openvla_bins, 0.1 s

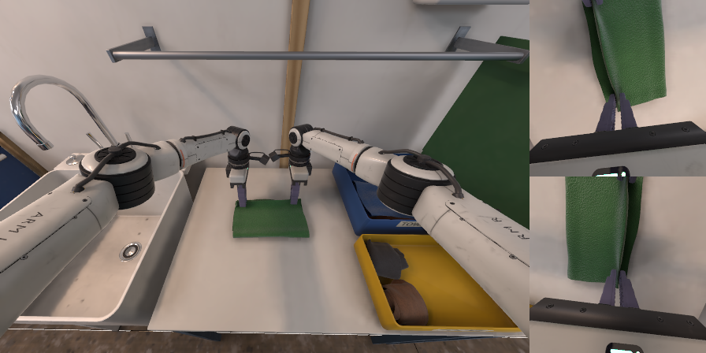R 111 88 678, 0 82 58, 1 -58 82, 9. L -82 96 672, 0 81 58, -3 58 -81, 11. Base. Head 0 45. Camera 1358, 0 -71 -71

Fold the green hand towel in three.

128 127 129 128 128 128 57 128 127 128 130 128 128 55 128 128 128 128 128
